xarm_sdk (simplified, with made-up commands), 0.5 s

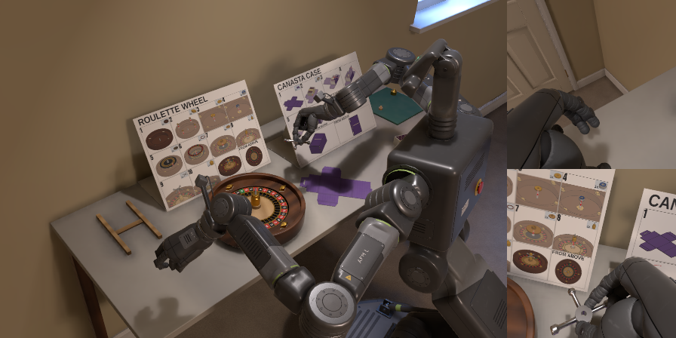R 468 -45 948, 17 41 -89, 92 -38 -1, 8, tips 16 30 124, 16 61 126, 7 45 63, -10 43 56, -22 41 51. L 439 542 926, 37 -14 -92, -36 -93 0, 44, tips 15 -17 124, 24 -76 125, 6 -76 125, -10 -40 66, -21 -38 59. Base. Camera -211 1104 1824, 48 -64 -60, -80 -60 1
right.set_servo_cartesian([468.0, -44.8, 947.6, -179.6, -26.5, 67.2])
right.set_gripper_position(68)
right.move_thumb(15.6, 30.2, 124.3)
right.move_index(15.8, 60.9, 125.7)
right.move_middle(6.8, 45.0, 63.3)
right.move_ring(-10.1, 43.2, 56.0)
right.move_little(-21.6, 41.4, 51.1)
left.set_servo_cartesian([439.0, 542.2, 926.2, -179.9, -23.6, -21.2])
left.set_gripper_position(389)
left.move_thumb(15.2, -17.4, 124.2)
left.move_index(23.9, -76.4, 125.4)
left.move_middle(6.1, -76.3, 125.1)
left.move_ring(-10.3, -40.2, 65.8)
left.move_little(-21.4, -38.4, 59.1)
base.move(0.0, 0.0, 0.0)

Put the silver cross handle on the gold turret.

right.set_servo_cartesian([465.1, 84.2, 944.1, -179.8, -26.6, 76.0])
right.set_gripper_position(0)
right.move_thumb(16.6, 41.0, 121.4)
right.move_index(16.9, 50.4, 122.4)
right.move_middle(6.7, 45.1, 63.4)
right.move_ring(-10.2, 42.9, 56.1)
right.move_little(-21.2, 41.4, 51.1)
left.set_servo_cartesian([439.2, 542.2, 926.1, -179.8, -23.7, -21.2])
left.set_gripper_position(388)
left.move_thumb(15.7, -17.2, 124.2)
left.move_index(23.9, -77.0, 125.4)
left.move_middle(5.9, -76.7, 125.2)
left.move_ring(-10.4, -40.5, 65.2)
left.move_little(-20.8, -38.6, 58.9)
base.move(-0.1, -0.1, 0.0)
